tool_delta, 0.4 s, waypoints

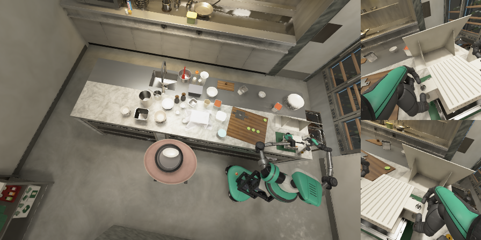R 1614 1731 424, -37 93 6, 16 0 99, 16, tips 17 25 107, 17 67 108, 6 45 63, -10 44 56, -22 42 51. L 1404 1727 459, 36 93 -5, -16 1 -99, 16, tips 18 -25 107, 18 -67 109, 6 -45 63, -10 -43 56, -22 -42 51. Base. Camera 1925, 5 93 37, 100 -5 0

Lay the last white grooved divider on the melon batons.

R496500510500500500485t501518492i503482491m500500500r500500499l501499501 L496500510500500500485t503480490i503520488m500500500r500500499l501501500
